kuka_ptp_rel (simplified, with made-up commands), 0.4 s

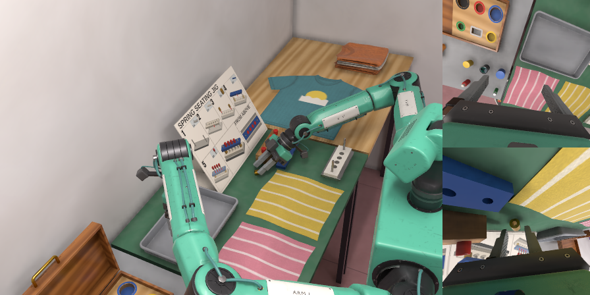R joints 94 86 -111 115 -88 25 -12, 567 -395 30, 61 44 -66, -58 81 0, 34. L joints 112 25 -93 83 109 -98 59, 624 99 260, 0 0 -100, 0 -100 0, 110. Torso joints 477. Base. Camera 171 901 1200, 30 -73 -62, -94 -33 -6

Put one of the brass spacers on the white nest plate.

R: PTP_REL {A1 -1.98, A2 -0.39, A3 -0.89, A4 -0.60, A5 0.15, A6 -4.05, A7 -1.19}
R: GRIP(0.2)
